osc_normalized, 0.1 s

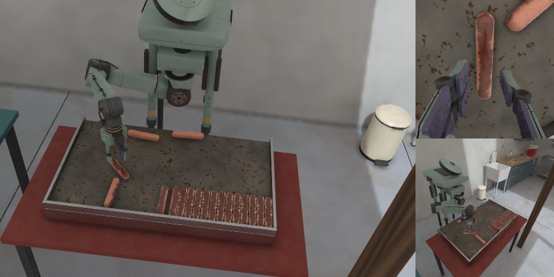R 631 -191 68, -1 0 -100, 71 -70 -1, 39. Base. Camera 1789 153 1284, -74 0 -68, -8 99 9

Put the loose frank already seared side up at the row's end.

[0.003, 0.005, -0.025, 0.000, 0.000, 0.000, 0.35, 0.000, 0.000, 0.000]
